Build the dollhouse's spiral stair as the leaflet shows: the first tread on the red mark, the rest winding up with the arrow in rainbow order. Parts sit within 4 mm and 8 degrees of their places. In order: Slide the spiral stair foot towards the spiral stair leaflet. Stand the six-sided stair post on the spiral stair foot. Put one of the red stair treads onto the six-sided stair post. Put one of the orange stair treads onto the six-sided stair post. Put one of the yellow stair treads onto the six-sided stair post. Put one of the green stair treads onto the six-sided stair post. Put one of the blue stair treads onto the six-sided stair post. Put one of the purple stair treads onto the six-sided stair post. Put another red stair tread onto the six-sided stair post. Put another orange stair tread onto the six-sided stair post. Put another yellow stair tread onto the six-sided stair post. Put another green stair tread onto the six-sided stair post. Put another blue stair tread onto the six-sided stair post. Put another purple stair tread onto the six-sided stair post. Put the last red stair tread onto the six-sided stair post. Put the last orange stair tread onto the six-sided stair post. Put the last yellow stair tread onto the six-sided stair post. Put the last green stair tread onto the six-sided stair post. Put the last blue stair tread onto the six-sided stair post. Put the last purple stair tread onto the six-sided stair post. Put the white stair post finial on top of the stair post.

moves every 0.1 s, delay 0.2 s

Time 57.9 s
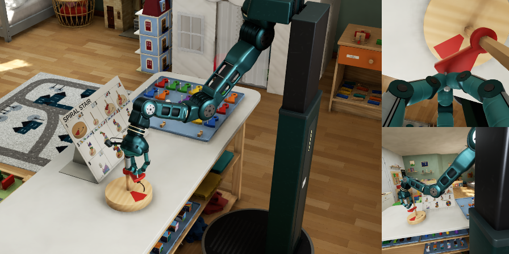C531 R452786649501600505554496584000t500494652i507504652m492504652e512745699

R500525500i482493489m517492489
R500522500i482493489m517492489
R500520501i482493489m517492489
R500517501i482493489m517492489
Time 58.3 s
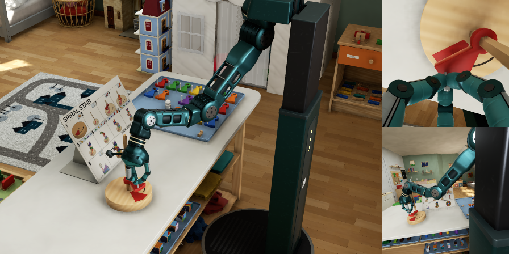C531 R452797650501600505554496584000t500494652i507504652m492504652e514748700

R500514500i482493489m517492489
R500511501i482494489m517492489
R500508501i482494489m517492489
R499504501i482494489m517492489
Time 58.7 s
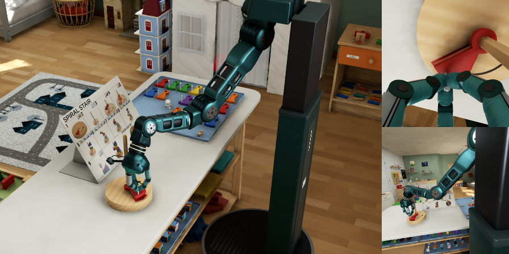C531 R452804650501600505554496584000t500494652i507504652m492504652e514748701

R499502501i483494489m517492489
Ri483494489m517492489
Ri483494489m517492489
Ri483494489m517492489
Ri483494490m517492489
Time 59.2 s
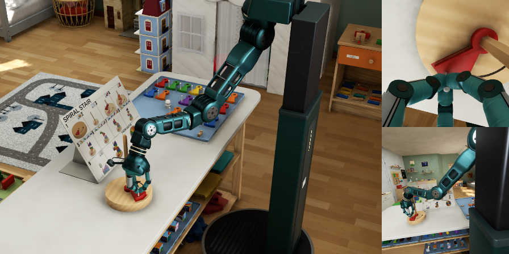C531 R452806649500600504554496584000t500494652i506504652m492504652e514749701

R500500500i483494490m517492489
Ri483494490m517492489
Ri483494489m517492489
Ri483494489m517492489
R500500500i483494489m517492489
Ri483494489m517492489
Ri483494489m517492489
Rt500509494
Rt500506496i490494493m511493493
R499500501t500501499i498499498m503498498
R499501502t500498500i502501500m499501500
Rt500497500i503501500m498501500
Rt500497500i503502500m498501500
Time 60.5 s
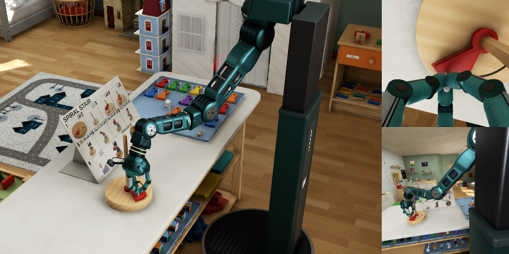C531 R452806649500600505554496584000t500494652i507504652m492504652e515749701

Rt500497500m498501500
Rt500493500i505503501m495503500
Rt500491500i507504501m492504500
Rm494503500
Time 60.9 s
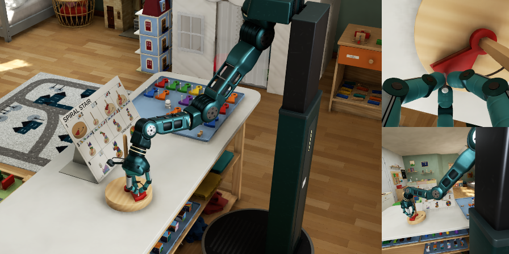C531 R452806650500600505554496584006t500490652i510506651m489506652e515749701

Rm497502500
Ri501501500
R500499500
R500498500
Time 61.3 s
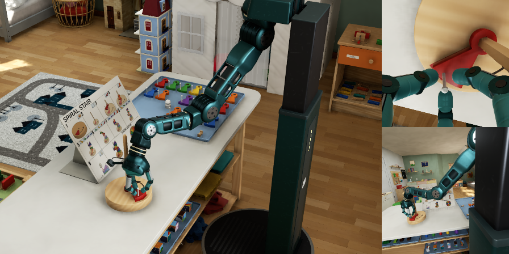C531 R452806650500600505554496584021t500481652i516509652m483510652e514749701

R501496499
R501490499
R502478499
R501465498
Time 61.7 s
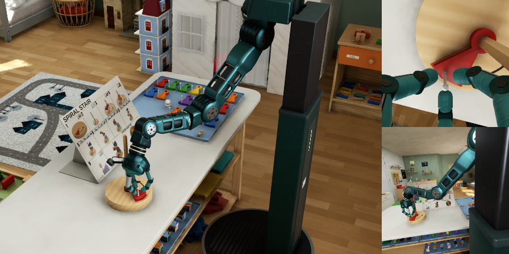C531 R452805650500600505554496584022t500481652i517510652m483510652e515749701

R501451497
R501440497
R502435498
R502433499
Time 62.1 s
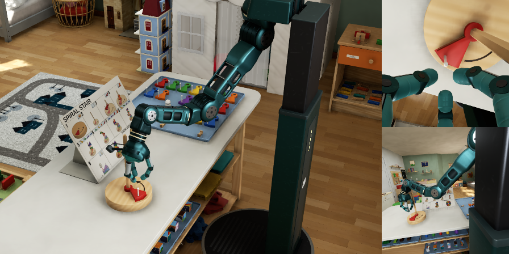C531 R452791649500600504554497584022t500481652i517510652m483510652e514747700

R503434502
R505441507501499498500
R508460522501498495500
R511481538502497493500
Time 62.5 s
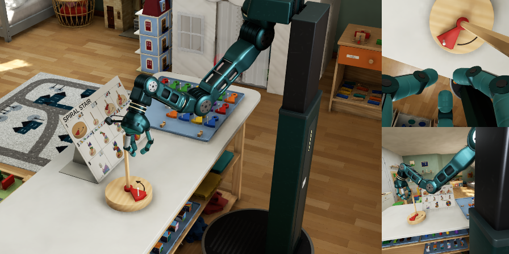C531 R454759649500600504554497584022t500481652i517510652m483510652e508738695

R511505551504497492500
R511522559505498491500
R510531561504500492500
R509534560503502494500
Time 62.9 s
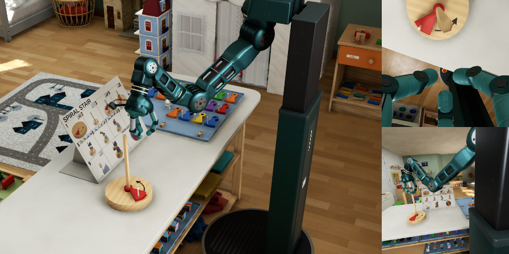C531 R458754666509599508550489586022t500481652i517510652m483510652e504738700

R509535560502503495500
R510535560500504496500
R512534559499506497500
R515533559499507497500
